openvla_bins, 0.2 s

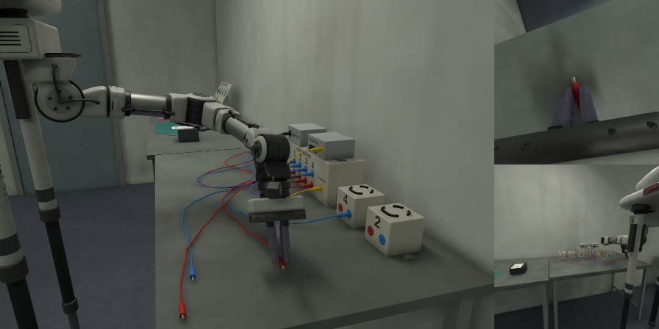R 67 189 684, 7 99 -14, -99 5 -15, 10. Base. Camera 1239, -1 -96 -29

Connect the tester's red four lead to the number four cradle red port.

129 103 124 128 115 124 0 128 128 128
